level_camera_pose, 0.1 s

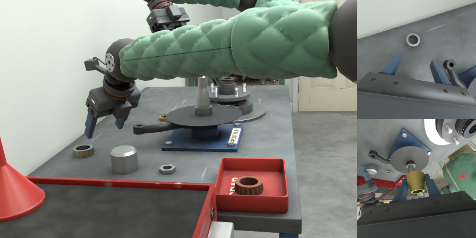R 1 143 1159, 36 81 -46, 79 0 61, 42. L -195 289 937, -39 81 44, 74 0 67, 75. Camera 373, -2 29 96, 100 7 0
R500536540536581454579500561042 L451572484461581544574500567075

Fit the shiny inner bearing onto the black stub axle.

R500536540536581454579500561032 L441573491462581545577500564075
